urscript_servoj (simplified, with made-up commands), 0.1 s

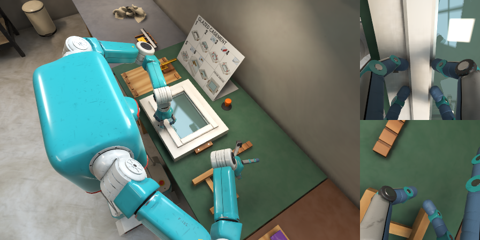R joints 40 75 -53 126 -133 73 -14, 442 -348 119, 47 -7 -88, -19 -98 -2, 16, tips 0 -14 123, 90 0 114, 0 15 123, -95 0 110. L joints 60 22 -76 115 -118 95 148, 287 37 58, 0 1 -100, 67 74 0, 46, tips 0 30 123, 30 0 123, 0 -30 123, -30 0 123. Torso joints 535. Base. Camera 92 -493 967, 25 47 -85, 89 -46 1
right: servoj([0.6990, 1.3083, -0.9306, 2.2001, -2.3260, 1.2694, -0.2455])
right: rq_move(224)
right: set_thumb([0.000, -0.014, 0.123])
right: set_index([0.090, 0.000, 0.114])
right: set_middle([0.000, 0.015, 0.123])
right: set_ring([-0.095, 0.000, 0.110])
left: servoj([1.0479, 0.3891, -1.3220, 2.0001, -2.0520, 1.6551, 2.5817])
left: rq_move(162)
left: set_thumb([0.000, 0.030, 0.123])
left: set_index([0.030, 0.000, 0.123])
left: set_middle([0.000, -0.030, 0.123])
left: set_ring([-0.030, 0.000, 0.123])
set_torso([0.535])
set_base([0.000, 0.000, 0.0000])

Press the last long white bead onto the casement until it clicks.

right: set_index([0.094, 0.000, 0.110])
right: set_ring([-0.096, 0.000, 0.109])
left: servoj([1.0476, 0.3882, -1.3228, 1.9986, -2.0526, 1.6538, 2.5804])
left: rq_move(125)
left: set_thumb([0.000, 0.039, 0.124])
left: set_index([0.038, 0.000, 0.123])
left: set_middle([0.000, -0.038, 0.123])
left: set_ring([-0.037, 0.000, 0.123])
